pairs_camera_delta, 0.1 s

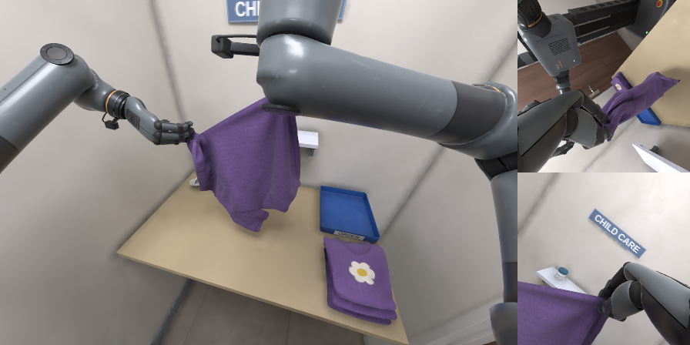R 52 -169 383, 7 43 90, 16 -89 42, 0, tips 15 40 124, 24 50 125, 6 51 126, -13 48 121. L -201 -111 485, 74 -7 66, -49 -74 46, 0, tips 19 -41 123, 24 -58 126, 6 -51 126, -13 -48 121. Base. Head -4 36. Camera 655, 0 -81 -59

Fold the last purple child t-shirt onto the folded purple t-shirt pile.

R: position x=-2 y=-1 z=+0 rotation rx=-0.5 ry=+0.3 rz=-0.4 thumb thumb_x=+8 thumb_y=+41 thumb_z=-24 index index_x=-2 index_y=-25 index_z=-13 middle middle_x=+0 middle_y=-16 middle_z=-9 ring ring_x=-1 ring_y=+0 ring_z=+0 | L: position x=-1 y=+3 z=+2 rotation rx=+1.5 ry=+1.2 rz=+0.9 thumb thumb_x=+4 thumb_y=-38 thumb_z=-23 index index_x=-2 index_y=+29 index_z=-14 middle middle_x=+0 middle_y=+15 middle_z=-8 ring ring_x=+0 ring_y=+0 ring_z=+0 | base forward=+0 left=+0 turn_left=+0.0 | head pan=+0.1 tilt=+0.2
